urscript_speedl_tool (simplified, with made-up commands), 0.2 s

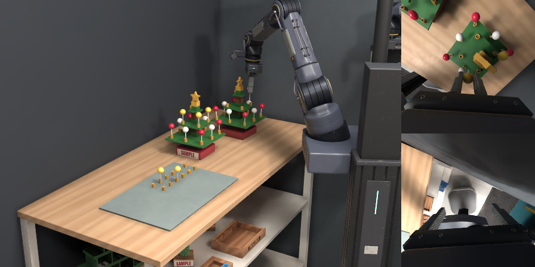R 770 602 2404, 0 100 0, 100 0 -8, 110. L 218 741 2531, -6 100 -4, -1 4 100, 23. Base. Camera 962, 0 35 94, 100 0 0

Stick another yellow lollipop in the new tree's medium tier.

right: speedl(in_tool([0.000, 0.000, 0.000, 0.00, 0.00, 0.00]), a=5)
right: rq_move(0)
left: speedl(in_tool([-0.031, 0.116, 0.030, 0.00, 0.00, 0.00]), a=5)
left: rq_move(204)
set_base([0.000, 0.000, 0.00])
